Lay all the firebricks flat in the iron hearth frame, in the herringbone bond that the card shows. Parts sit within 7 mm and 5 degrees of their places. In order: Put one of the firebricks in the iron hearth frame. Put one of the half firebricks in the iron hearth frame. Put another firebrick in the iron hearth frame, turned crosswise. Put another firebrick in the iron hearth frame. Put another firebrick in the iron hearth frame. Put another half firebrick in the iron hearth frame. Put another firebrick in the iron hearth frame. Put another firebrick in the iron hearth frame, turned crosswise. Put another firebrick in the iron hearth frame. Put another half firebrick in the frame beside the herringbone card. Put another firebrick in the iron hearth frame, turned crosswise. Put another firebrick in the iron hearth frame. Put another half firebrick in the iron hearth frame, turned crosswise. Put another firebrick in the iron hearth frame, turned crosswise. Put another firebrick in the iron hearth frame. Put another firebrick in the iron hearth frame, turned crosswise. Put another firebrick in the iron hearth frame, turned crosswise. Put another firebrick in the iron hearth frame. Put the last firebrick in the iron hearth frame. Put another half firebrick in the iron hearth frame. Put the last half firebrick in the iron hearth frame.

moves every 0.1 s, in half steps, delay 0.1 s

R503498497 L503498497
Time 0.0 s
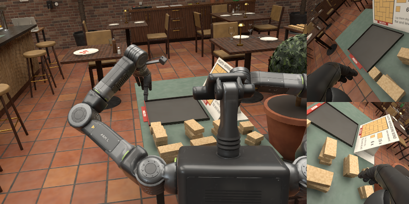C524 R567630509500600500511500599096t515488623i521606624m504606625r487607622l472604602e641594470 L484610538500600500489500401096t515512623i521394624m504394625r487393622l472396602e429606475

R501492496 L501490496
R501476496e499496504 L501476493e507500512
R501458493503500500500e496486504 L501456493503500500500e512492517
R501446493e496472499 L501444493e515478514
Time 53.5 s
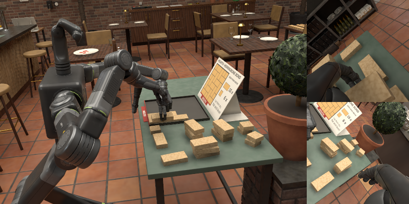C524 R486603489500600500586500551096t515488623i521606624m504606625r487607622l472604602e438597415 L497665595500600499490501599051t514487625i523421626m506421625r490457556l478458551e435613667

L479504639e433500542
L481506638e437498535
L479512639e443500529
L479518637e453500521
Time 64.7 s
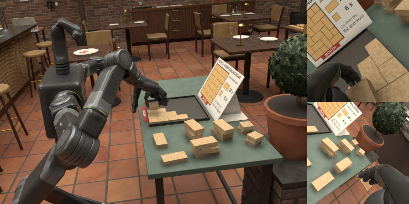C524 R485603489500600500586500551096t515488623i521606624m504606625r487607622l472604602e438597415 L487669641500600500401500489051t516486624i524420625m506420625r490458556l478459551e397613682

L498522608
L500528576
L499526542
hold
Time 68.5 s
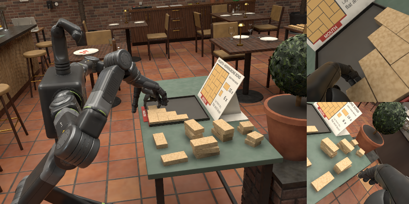C524 R485603489500600500586500551096t515488623i521606624m504606625r487607622l472604602e438597415 L483682656493600499401493489064t515493624i524414625m507414626r490459564l478460557e391613682

L483500498r500500502
L490500499l501500501
Lr500500501l501500501
hold
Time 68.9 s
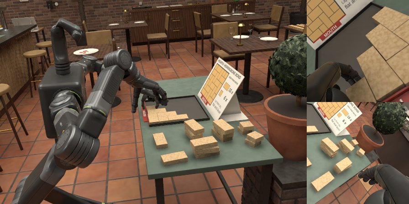C524 R485603489500600500586500551096t515488623i521606624m504606625r487607622l472604602e438597415 L480682656493600499401493489065t515492624i524413625m507412625r490460566l479461559e389612682

Li499502500m500502499l500500501
hold
L500494500t500505500i500497500m499497500
L504486501i500496500m499496500
L510472490i500496500m499496500
L510456469500500497500t500502500i500498500m500498500
L512450435e525496499
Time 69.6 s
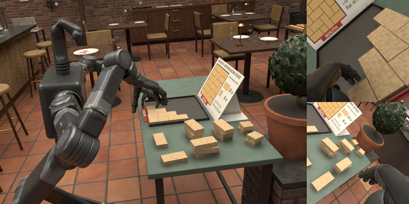C524 R485603489500600500586500551096t515488623i521606624m504606625r487607622l472604602e438597415 L481679654493600499401493489073t515497624i524409625m506408625r490460566l479461559e390612682

L516454398500498494500e547506497
L521466369501496493500e577518490
L521478361501496493500
L522484359501498493500
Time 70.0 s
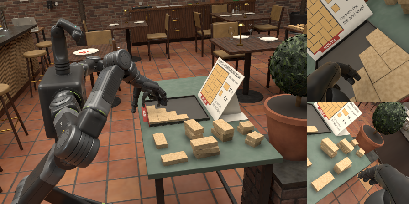C524 R485603489500600500586500551096t515488623i521606624m504606625r487607622l472604602e438597415 L484671634497600499401497487075t515498624i524408625m506408625r490460566l479461559e403614681

L522492356501498496500
L522498356500496497500
L522502356e635540423
L521506358500498500500e630534408
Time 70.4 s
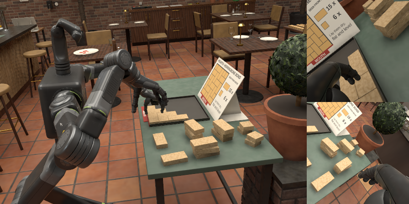C524 R485603489500600500586500551096t515488623i521606624m504606625r487607622l472604602e438597415 L489670605500600499401500485075t515498624i524408625m506408625r490460566l479461559e428623669

L522508359500498500500e621532394
L521514361500496500500e608534385
L519522362e593534377
L516528381500498500500e567532390
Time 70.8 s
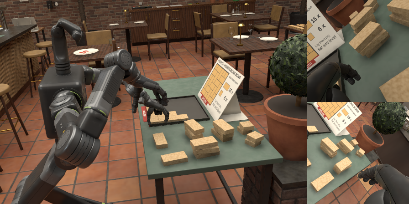C524 R485603488500600500586500551096t515488623i521606624m504606625r487607622l472604602e438597415 L493672577500600500401500483075t515498624i524408625m506408625r490460566l479461559e450630647

L511532415e541528418
L505528453e518520451
L501516482
hold
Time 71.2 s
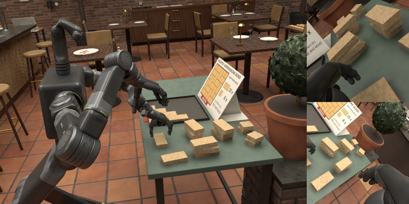C524 R486603488500600500586500551096t515488623i521606624m504606625r487607622l472604602e438597415 L495678561500600500402500482075t515498624i524408625m506408625r490460566l479461559e455634635

hold
hold
hold
hold
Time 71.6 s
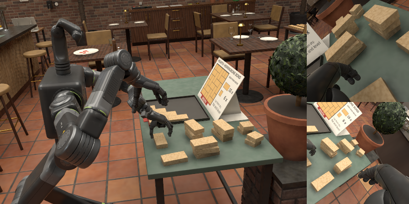C524 R485603489500600500586500551096t515488623i521606624m504606625r487607622l472604602e438597415 L495678561500600500402500482075t515498624i524408625m506408625r490460566l479461559e455634635

L499498504
hold
hold
hold
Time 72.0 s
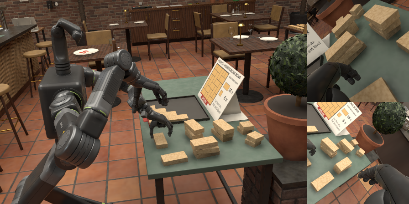C524 R485603488500600500586500551096t515488623i521606624m504606625r487607622l472604602e438597415 L495678561500600500402500483075t515498624i524408625m506408625r490460566l479461559e455634636

L492520503t500494500i500506500m500506500
L489538503t500489500i500511500m500511500
L489538503t500488500i500512500m500512500
L494520503t500489500i500512500m500512500
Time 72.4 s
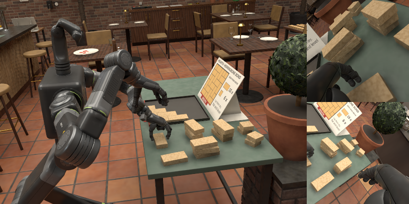C524 R485603488500600500586500551096t515488623i521606624m504606625r487607622l472604602e438597415 L494684562500600500402500483056t515489624i524418625m506418625r490460566l479461559e453637636

Lt500499500i500501500m501500500
Lt501488499i499505500m500504499r500500498l500500499
Lt502476496i499510499m500510497r500500497l500500497
L499500501t502471494i499514498m499514496l501500497
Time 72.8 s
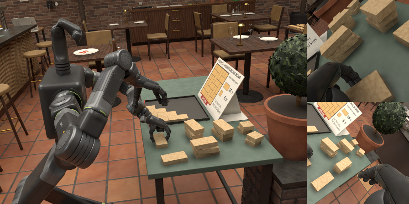C524 R485603488500600500586500551096t515488623i521606624m504606625r487607622l472604602e438597415 L493685562500600500402500483052t515486624i524419626m506419625r490460564l478461558e453638636

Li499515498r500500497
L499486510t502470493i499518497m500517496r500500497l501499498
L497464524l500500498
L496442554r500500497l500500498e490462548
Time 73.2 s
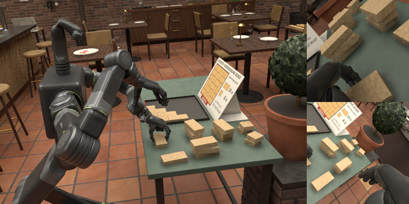C524 R486603488500600500586500551096t515488623i521606624m504606625r487607622l472604602e438597415 L493684563500600500402500483051t515486624i524420625m506420625r490460561l479460555e453637636

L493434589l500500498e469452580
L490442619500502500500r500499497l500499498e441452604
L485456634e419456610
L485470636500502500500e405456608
